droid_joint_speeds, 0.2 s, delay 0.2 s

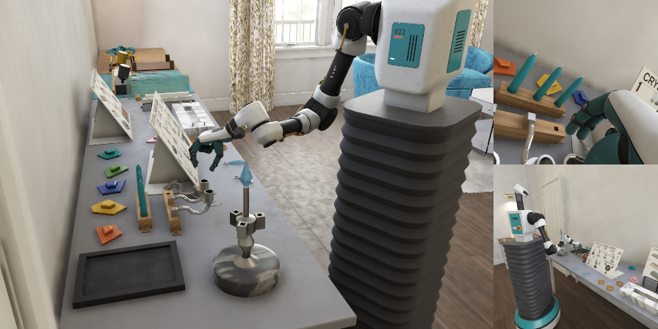R joints -9 22 106 -25 -71 66, 398 -444 162, 16 -21 -96, 56 -79 27, 37, tips 15 20 125, 24 70 126, 6 73 126, -10 40 66, -21 39 59. Torso joints 447. Base. Camera 1182 508 697, -66 -64 -40, -70 71 0

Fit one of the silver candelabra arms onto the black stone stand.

[0.01, -0.02, -0.01, -0.02, 0.01, 0.00, 0.57, 0.000, 0.000, 0.000, 0.000, 0.000, 0.000, 0.000, 0.000, 0.000, 0.000, 0.000, 0.000, 0.000, 0.000, 0.000, 0.000, 0.000, 0.000, 0.00]
